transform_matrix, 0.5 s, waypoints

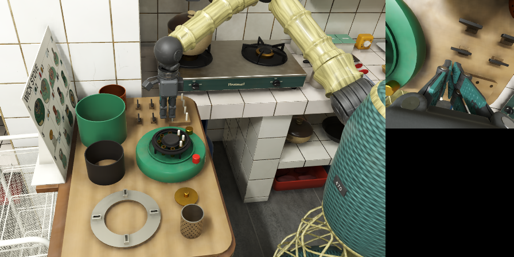R 637 -391 65, 0 0 -100, 0 -100 0, 5. Camera 756 587 800, -16 -76 -63, -98 16 6
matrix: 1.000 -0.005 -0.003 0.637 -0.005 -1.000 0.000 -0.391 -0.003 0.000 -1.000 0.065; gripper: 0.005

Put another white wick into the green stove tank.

matrix: 1.000 -0.005 -0.003 0.638 -0.005 -1.000 0.000 -0.385 -0.003 0.000 -1.000 0.105; gripper: 0.000
